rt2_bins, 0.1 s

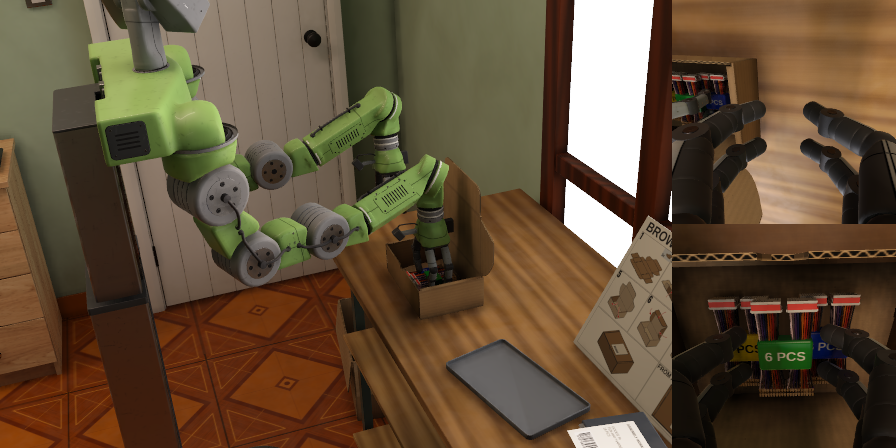R 579 0 817, 0 0 -100, 2 100 0, 60, tips 18 -38 146, 18 38 146, -18 38 146, -18 -38 146. L 557 190 911, -1 -21 -98, 3 98 -21, 30, tips 19 23 146, 18 -23 147, -18 -23 147, -18 23 146. Base. Camera -29 -1564 1842, 21 86 -46, 96 -28 -8

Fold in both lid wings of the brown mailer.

0 128 128 134 128 128 128 132 128 128 128 128 128 128 128 128 128 128 128 128 128 128 134 128 128 128 194 128 128 128 128 128 128 128 128 128 128 128 128 128 128 128
